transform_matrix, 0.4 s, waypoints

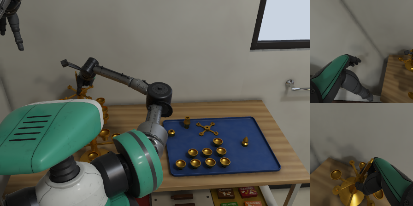R 699 -251 192, 16 31 -94, 88 -48 -1, 13, tips 15 27 124, 15 66 125, 7 45 63, -10 43 56, -22 42 51. L 478 -4 586, 11 3 -99, -95 -28 -12, 96, tips 15 12 123, 21 -106 124, 4 -106 125, -13 -107 122, -28 -104 102. Base. Camera -484 89 967, 68 -44 -58, -54 -84 1
right matrix: 0.448 0.879 0.162 0.699 0.822 -0.477 0.312 -0.251 0.351 -0.006 -0.936 0.192; gripper: 0.013; thumb: 0.015 0.027 0.124; index: 0.015 0.066 0.125; middle: 0.007 0.045 0.063; ring: -0.010 0.043 0.056; little: -0.022 0.042 0.051
left matrix: 0.285 -0.952 0.111 0.478 -0.959 -0.283 0.034 -0.004 -0.001 -0.116 -0.993 0.586; gripper: 0.096; thumb: 0.015 0.012 0.123; index: 0.021 -0.106 0.124; middle: 0.004 -0.106 0.125; ring: -0.013 -0.107 0.122; little: -0.028 -0.104 0.102
base: 0.000 0.000 0.000

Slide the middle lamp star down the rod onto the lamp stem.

right matrix: 0.448 0.879 0.163 0.699 0.822 -0.476 0.311 -0.251 0.351 -0.006 -0.936 0.187; gripper: 0.000; thumb: 0.017 0.041 0.120; index: 0.017 0.052 0.121; ring: -0.011 0.043 0.056
